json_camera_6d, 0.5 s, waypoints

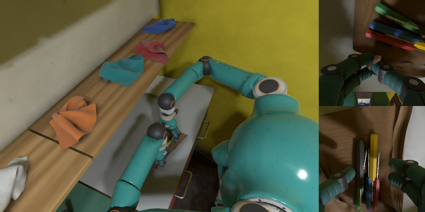R 45 153 942, 7 73 68, 84 32 -44, 46, tips 0 -32 145, 12 31 146, -12 31 147. L 16 244 862, 11 63 77, 36 -75 56, 0, tips 0 7 147, 12 -6 148, -12 -6 147. Base. Camera 1659, -7 -70 -71
{"right": {"position": [0.045, 0.153, 0.942], "rotation": [0.538, -0.601, 0.591, 0.840, 0.324, -0.436], "gripper": 0.046, "thumb": [0.000, -0.032, 0.145], "index": [0.012, 0.031, 0.146], "middle": [-0.012, 0.031, 0.147]}, "left": {"position": [0.016, 0.244, 0.862], "rotation": [-0.925, -0.220, 0.308, 0.364, -0.745, 0.559], "gripper": 0.000, "thumb": [0.000, 0.007, 0.147], "index": [0.012, -0.006, 0.148], "middle": [-0.012, -0.006, 0.147]}, "base": [0.000, 0.000, 0.000]}

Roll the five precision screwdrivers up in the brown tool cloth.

{"right": {"position": [0.085, 0.134, 0.942], "rotation": [0.536, -0.619, 0.574, 0.839, 0.319, -0.440], "gripper": 0.046, "thumb": [0.000, -0.033, 0.145], "index": [0.012, 0.031, 0.146], "middle": [-0.012, 0.031, 0.147]}, "left": {"position": [0.016, 0.244, 0.862], "rotation": [-0.925, -0.220, 0.308, 0.364, -0.745, 0.559], "gripper": 0.000, "thumb": [0.000, -0.003, 0.143], "index": [0.012, 0.004, 0.144], "middle": [-0.012, 0.000, 0.145]}, "base": [0.000, 0.000, 0.000]}
